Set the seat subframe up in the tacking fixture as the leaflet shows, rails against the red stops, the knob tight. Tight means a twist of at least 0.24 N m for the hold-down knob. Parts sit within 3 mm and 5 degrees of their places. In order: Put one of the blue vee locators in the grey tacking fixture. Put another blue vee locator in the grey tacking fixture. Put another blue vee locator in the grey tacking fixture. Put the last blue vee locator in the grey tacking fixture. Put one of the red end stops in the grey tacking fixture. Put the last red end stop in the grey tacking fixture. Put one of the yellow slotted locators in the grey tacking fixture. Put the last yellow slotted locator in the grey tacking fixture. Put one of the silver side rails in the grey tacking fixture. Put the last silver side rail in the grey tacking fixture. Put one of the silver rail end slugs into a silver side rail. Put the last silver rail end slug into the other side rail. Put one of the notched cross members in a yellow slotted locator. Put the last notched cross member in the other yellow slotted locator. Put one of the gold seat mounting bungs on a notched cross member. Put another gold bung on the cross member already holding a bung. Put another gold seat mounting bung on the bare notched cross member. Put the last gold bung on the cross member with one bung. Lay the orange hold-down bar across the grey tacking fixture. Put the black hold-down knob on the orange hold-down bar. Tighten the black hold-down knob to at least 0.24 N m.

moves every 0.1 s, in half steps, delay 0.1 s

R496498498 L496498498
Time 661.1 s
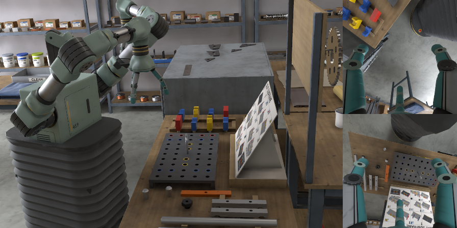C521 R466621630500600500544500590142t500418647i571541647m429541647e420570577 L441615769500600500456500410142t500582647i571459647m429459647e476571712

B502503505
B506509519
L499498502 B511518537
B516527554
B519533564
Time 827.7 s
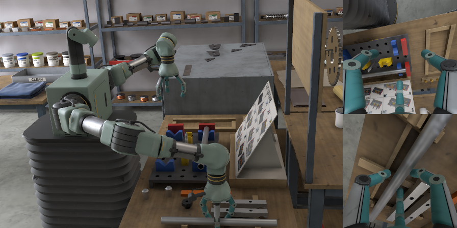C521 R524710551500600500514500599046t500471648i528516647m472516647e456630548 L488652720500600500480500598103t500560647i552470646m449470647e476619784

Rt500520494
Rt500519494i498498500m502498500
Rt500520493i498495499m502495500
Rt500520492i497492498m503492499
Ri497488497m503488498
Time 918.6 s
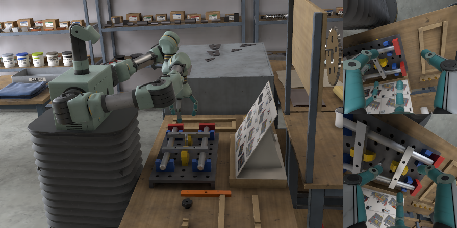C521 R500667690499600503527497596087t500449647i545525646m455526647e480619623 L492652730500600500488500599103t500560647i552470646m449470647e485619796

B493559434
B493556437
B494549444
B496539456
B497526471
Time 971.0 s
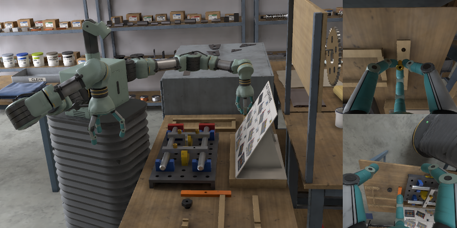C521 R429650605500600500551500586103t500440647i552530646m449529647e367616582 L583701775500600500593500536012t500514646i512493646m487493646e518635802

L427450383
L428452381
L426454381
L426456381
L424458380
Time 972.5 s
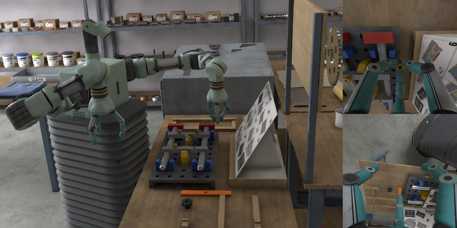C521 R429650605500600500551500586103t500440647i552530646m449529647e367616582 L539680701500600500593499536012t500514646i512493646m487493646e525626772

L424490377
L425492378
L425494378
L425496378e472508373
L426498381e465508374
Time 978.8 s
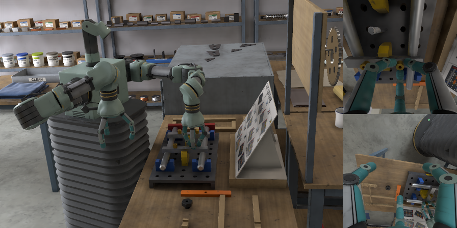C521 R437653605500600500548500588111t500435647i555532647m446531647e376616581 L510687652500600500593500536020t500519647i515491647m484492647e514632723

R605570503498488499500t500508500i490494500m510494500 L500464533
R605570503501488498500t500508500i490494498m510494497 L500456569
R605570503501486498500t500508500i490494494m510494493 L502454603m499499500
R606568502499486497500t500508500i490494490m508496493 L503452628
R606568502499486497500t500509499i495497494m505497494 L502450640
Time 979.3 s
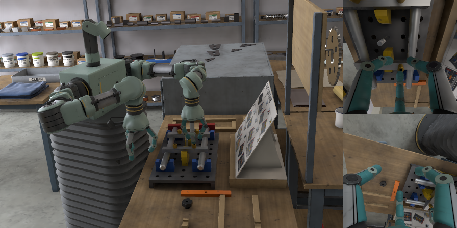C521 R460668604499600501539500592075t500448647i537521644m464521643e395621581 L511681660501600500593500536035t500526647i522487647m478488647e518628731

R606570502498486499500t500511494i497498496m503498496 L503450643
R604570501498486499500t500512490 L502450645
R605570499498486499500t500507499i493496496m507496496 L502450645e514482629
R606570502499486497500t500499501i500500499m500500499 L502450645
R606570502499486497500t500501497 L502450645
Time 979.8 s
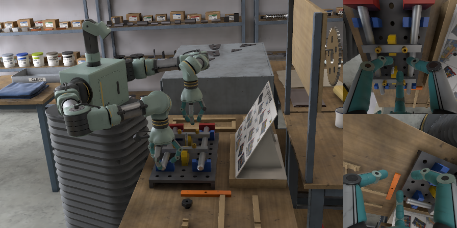C521 R482683604499600500530500596053t500464640i529517636m471517636e414627585 L512671688501600499593500536035t500526647i522487647m478487647e524623757

R606570502499486497500t500506496i495497499m504498499 L502450645
R604568501498486499500t500500498i501501501m498501501 L503450643
R599566501498486499500t500500498i502501501 L501452642
R593564500498488499500 L501450642
R582558499499490497500 L501450642
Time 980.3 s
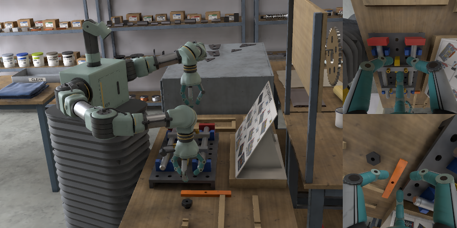C521 R503698604499600500520500598052t500465638i529516636m471517636e433635595 L513662717501600499593500536035t500526647i522487647m478487647e522618785

R567552499499492497500 L501450642
R548542501499494497500 L502452640
R529534500 L499452637
R513522500 L500456626
R503512499 L498464610
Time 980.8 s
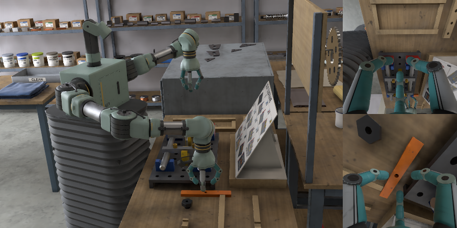C521 R517708604500600500514500599054t500465636i530517637m470517637e446641606 L514652746500600499593500536035t500526647i522487647m477487647e510615813

L498478583
Ri500501500 L499496553
L499508526
hold
R497498501500500500500 L496504503
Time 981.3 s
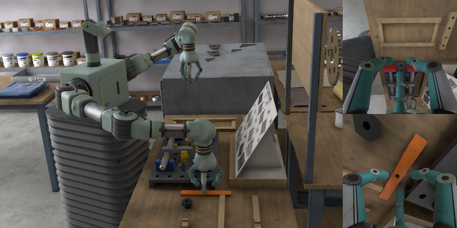C521 R517710604500600500514500599054t500465637i530517637m470517637e447642607 L514649763500600500593500536035t500526647i522487647m477487647e500616826

Ri500502500
R497498501
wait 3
Ri500503500
L497496496
hold
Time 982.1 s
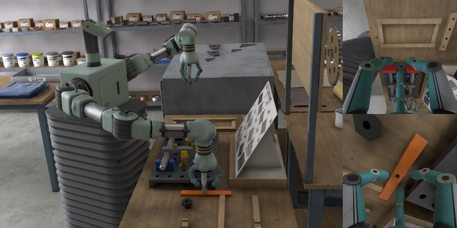C521 R518710604500600500514500599054t500465637i531517636m470517637e447642607 L514650763500600500593500536035t500526647i522487647m477487647e500617827

hold
L497498496
Ri500503500
hold
hold
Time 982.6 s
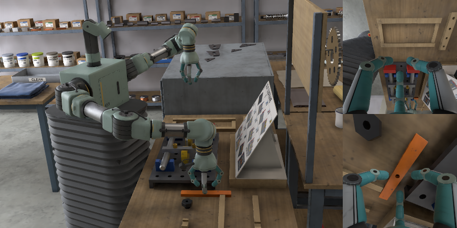C521 R518710604500600500514500599054t500465637i531517636m470517637e447642607 L514650763500600500593500536035t500526647i522487647m477487647e500617826

R498506504
R499516506i500504500
R499530506501500498500
R499540506i500504501
R500538504i500505501
R500528504i500506502
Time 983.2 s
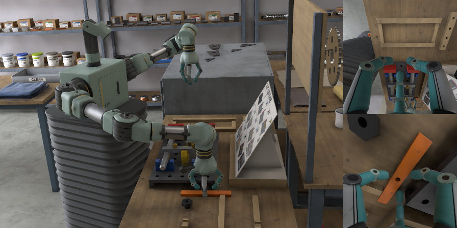C521 R518713603500600500513500599053t500465636i531515636m470517637e448644608 L514650762500600500593500536035t500526647i522487647m477487647e500617826

R500518504498502499500i500507501
R499512506i499507501
hold
Rt500499501
Ri498506501
Ri497507501
Rt500504497i498502500m504498496
Ri499501500
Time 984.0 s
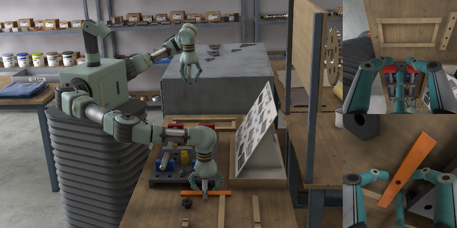C521 R518716603500600501512499599054t500466636i532517637m470517636e448646609 L514650762500600500593500536035t500526647i522487647m477487647e500617826

Rm504498497
Rm503498499
Rt500501499m504497499
Rm505497499
Rt500502500
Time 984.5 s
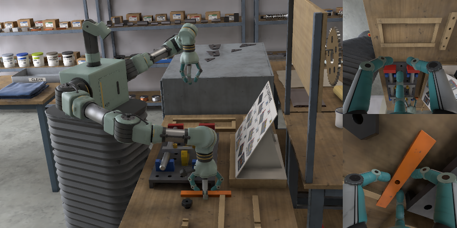C521 R518716603500600502512498599047t500470633i532515636m475515633e448646609 L514650762500600500593500536035t500526647i522487647m477487647e500617826

Rm504497500
Rm504497500
Rt500502500m504497500
Rt500507500m505496500
Rt500501499m505496499
Rt500500499m505495499
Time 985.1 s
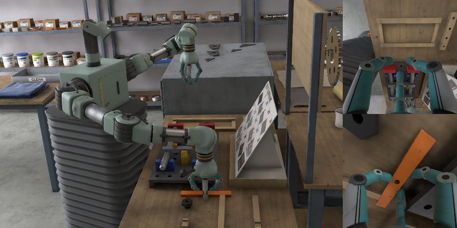C521 R518716603500600502512498599041t500473634i532514636m481513634e448646609 L514650762500600500593500536035t500526647i522487647m477487647e500617826

Rm505495498
Rm505495499
Rm505495499
Rm505494499
Rm506494498
Rm506493498
Rm506493498
Rm506493498
Rm506492497
Rm506492497
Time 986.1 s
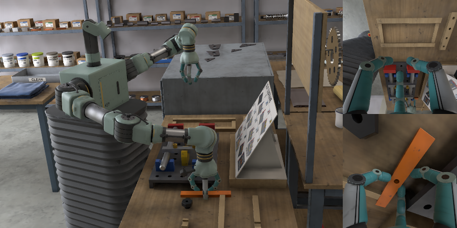C521 R518716603500600502512498599038t500471633i532513636m487511636e448646609 L514650762500600500593500536035t500526647i522487647m477487647e500617826

Rm507492497
hold
Rm507491497
Rt500505498i493501498m506491493
Rt500512494i483496493m514487485
Rt500518491i474491487m521483477
Rt500520490i477492488m520482476
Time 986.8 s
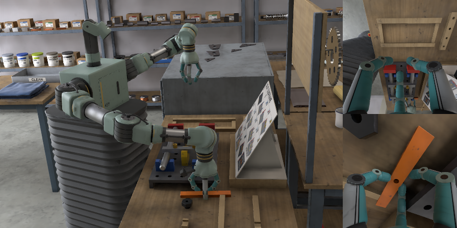C521 R518717603500600501512499599031t500471633i527511634m493510634e448646609 L514650762500600500593500536035t500526647i522487647m477487647e500617826

R497500505t500520490i486493493m514481482
R499496506i493493496m508481487
R499488506t500519489i493492496m507481487
R499482506
R497466507t500519488i494491495m506480486
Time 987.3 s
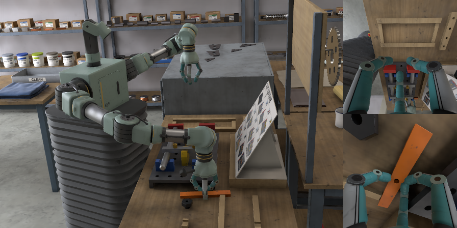C521 R518717603500600500513500599022t500472633i516510631m503510630e448646609 L514650762500600500593500536035t500526647i522487647m477487647e500617826

R497444507
R497414512498496499500
R495388515498490499500t500520486i494491494m505480487
R490372526498482499500
R485370541500472500500i495490495m504479488
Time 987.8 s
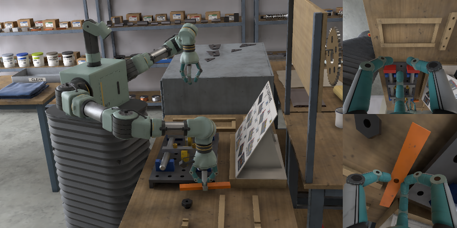C521 R518708605500600500512500599022t500472633i517509631m503510630e447640607 L514650763500600500593500536035t500526647i522487647m477487647e500617827

R481386558500462500500
R481408568500456500500m503479488
R478432574500452500500
R479446576500450500500i496490495m501479489
R479456576500450500500
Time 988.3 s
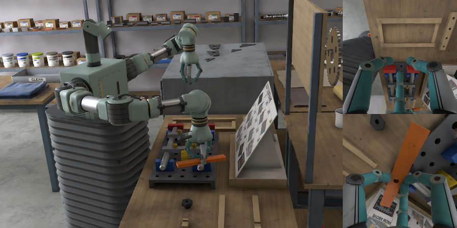C521 R515685616501600500487500599022t500471633i517509631m504509630e445626604 L514650763500600500593500536035t500526647i522487647m477487647e500617827

R479462576500450500500
R477466576500452500500t500521485i497490495m500478490
R477468576500452500500
R477472576500452500500i498490496m499478491
R479476576500450500500
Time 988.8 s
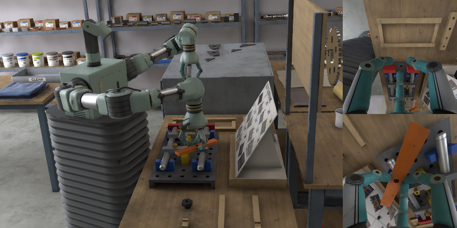C521 R511678631501600500454501589022t500471633i517509631m504509630e445621605 L514650762500600500593500536035t500526647i522487647m477487647e500617826

R479480576500450500500
R479482576500450500500i499489496m498478491
R478486574500450500500
R478488574500450500500
R477492576500450500500t500521484m497478492
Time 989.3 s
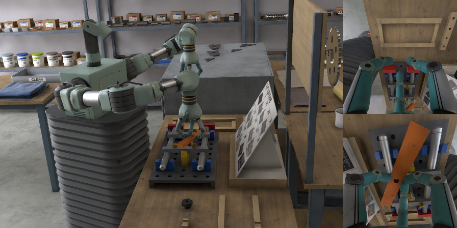C521 R508675647501600500426501568022t500471633i517509632m504509630e448617609 L514650763500600500593500536035t500526647i522487647m477487647e500617826

R479494576500452500500i500488496
R479498576500452500500
R480500575500452500500
R479502572500452500500
R480504566500456500500
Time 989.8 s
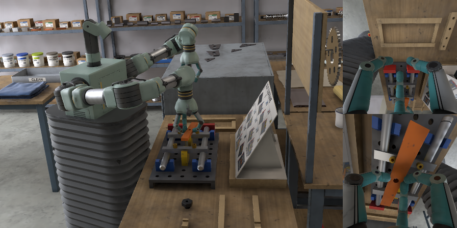C521 R504675662500600500408500539023t500471633i518508632m503509630e452616614 L514650763500600500593500536035t500526647i522487647m477487647e500616826

R483510554500464500500
R489518537500476500500
R491524523500486500500
R494520508
R495512502t500522484m497479493
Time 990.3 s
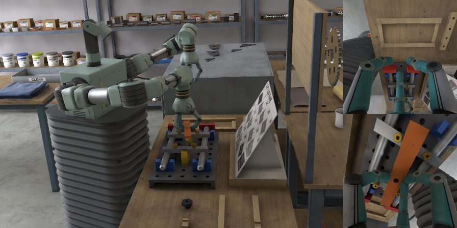C521 R502679672500600500401500516023t500471633i518508632m503509630e456617619 L514650763500600500593500536035t500526647i522487647m477487647e500616826

R496504498501500498500
hold
R497496501
hold
hold
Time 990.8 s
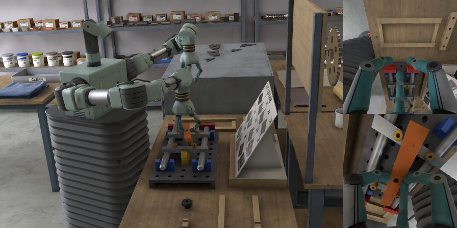C521 R502681673500600500401500515023t500471633i518508632m504509630e456619619 L514650762500600500593500536035t500526647i522487647m477487647e500616826

hold
R496496498
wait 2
Rt500522483i500489497m496479494
hold
R496494498
R495494497
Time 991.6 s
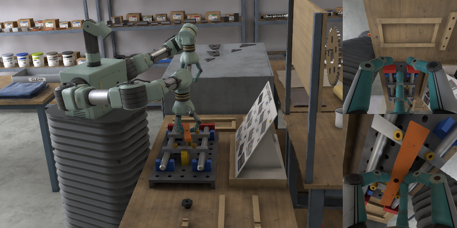C521 R502681673500600500401500515023t500471632i518508632m503509631e456619619 L514650763500600500593500536035t500526647i522487647m477487647e500616826

hold
hold
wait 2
R497494501500502500500
R497494501503504499500
R496496500503506499500
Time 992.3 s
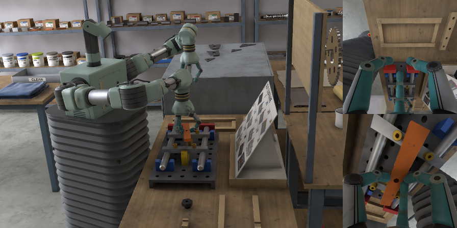C521 R501681673500600500401500516023t500471632i518508632m503509631e456619618 L514650763500600500593500536035t500526647i522487647m477487647e500616826

R495496502503508499500
R495496502503510499500
R495494502503512499500
R495496502505512498500
R495496502505512498500
